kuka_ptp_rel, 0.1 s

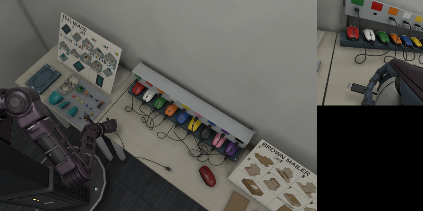R joints -60 24 13 115 154 41 -57, 146 -390 47, 40 8 -91, 18 -98 0, 0, tips 15 32 91, 16 43 92, 6 37 57, -8 35 51, -18 34 46. Torso joints 797. Base. Camera -381 -533 1293, 42 -9 -90, -17 -99 2

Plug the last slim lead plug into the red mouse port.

SET_base({forward 1.9, left 2.1, turn_left 0.07})
